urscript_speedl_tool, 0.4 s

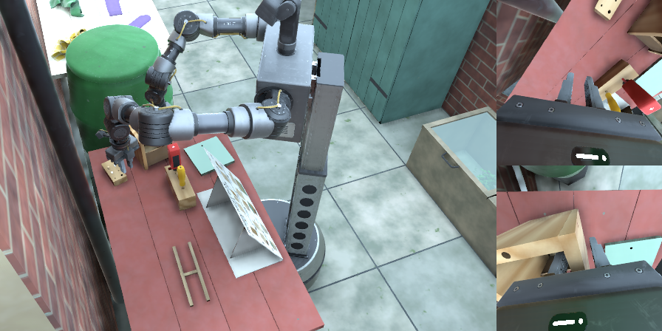R -322 1464 1471, 0 100 0, 83 0 56, 39. L -396 1330 1138, 0 100 0, 62 0 79, 22. Base. Camera 1576, 3 75 66, 100 -4 0

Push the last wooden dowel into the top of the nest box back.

speedl(in_tool([0.000, 0.000, -0.014, 0.00, 0.00, 0.00]), a=5) # right
rq_move(163) # right
speedl(in_tool([0.000, 0.000, 0.000, 0.00, 0.00, 0.00]), a=5) # left
rq_move(204) # left
set_base([0.000, 0.000, 0.000])
